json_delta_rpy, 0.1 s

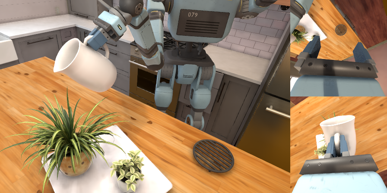R 724 -517 480, 45 -65 -62, -82 -57 0, 12. L 503 -98 643, 0 0 -100, 0 100 0, 94. Camera 1304 -378 684, -83 5 -56, 1 100 7

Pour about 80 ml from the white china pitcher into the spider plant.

{"right": {"position": {"x": 10.0, "y": -0.1, "z": 3.4}, "rotation": {"roll": 1.1, "pitch": 0.8, "yaw": 1.8}, "grip": 0.00}}
